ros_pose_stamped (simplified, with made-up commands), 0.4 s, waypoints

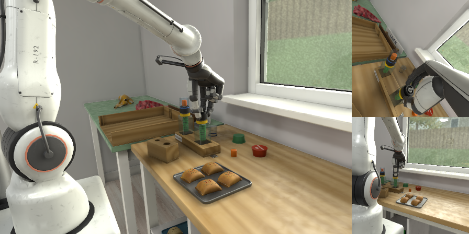R 582 220 972, 0 1 -100, 85 53 0, 33, tips 21 39 176, 34 94 178, 9 93 178, -14 61 80, -31 60 72. Base. Camera 128 -556 1192, 39 88 -25, 90 -42 -7
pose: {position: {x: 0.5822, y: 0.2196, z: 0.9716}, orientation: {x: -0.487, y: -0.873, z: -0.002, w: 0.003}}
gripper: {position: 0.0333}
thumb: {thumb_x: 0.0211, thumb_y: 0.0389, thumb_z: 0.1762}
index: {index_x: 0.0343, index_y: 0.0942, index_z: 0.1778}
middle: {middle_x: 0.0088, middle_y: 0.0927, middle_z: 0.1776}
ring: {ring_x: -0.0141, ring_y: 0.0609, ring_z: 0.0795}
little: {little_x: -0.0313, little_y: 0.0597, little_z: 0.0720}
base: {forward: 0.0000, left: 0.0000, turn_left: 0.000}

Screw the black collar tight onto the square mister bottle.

pose: {position: {x: 0.5812, y: 0.2200, z: 0.9734}, orientation: {x: -0.602, y: -0.799, z: 0.000, w: 0.000}}
gripper: {position: 0.0191}
thumb: {thumb_x: 0.0249, thumb_y: 0.0756, thumb_z: 0.1632}
index: {index_x: 0.0314, index_y: 0.0745, index_z: 0.1718}
middle: {middle_x: 0.0080, middle_y: 0.0747, middle_z: 0.1705}
ring: {ring_x: -0.0143, ring_y: 0.0612, ring_z: 0.0794}
little: {little_x: -0.0308, little_y: 0.0597, little_z: 0.0718}
base: {forward: -0.0002, left: -0.0001, turn_left: 0.000}
